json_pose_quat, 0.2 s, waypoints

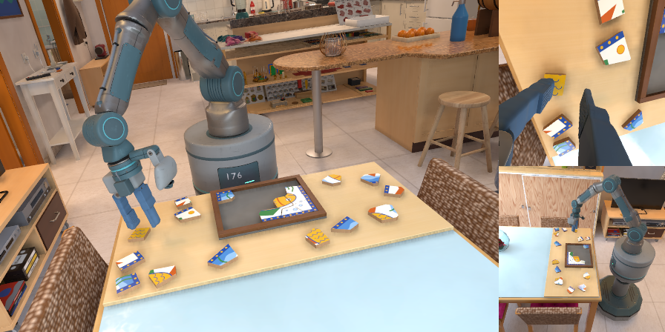R 514 -266 809, 9 21 -97, 39 90 22, 47. Base. Camera 1309 -118 1295, -89 12 -43, 19 98 -11
{"arm": {"position": [0.514, -0.266, 0.809], "rotation": [0.023, 0.200, 0.973, 0.111], "gripper": 0.047}, "base": [0.000, 0.000, 0.000]}

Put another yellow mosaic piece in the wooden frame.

{"arm": {"position": [0.511, -0.292, 0.803], "rotation": [0.026, 0.204, 0.973, 0.106]}}
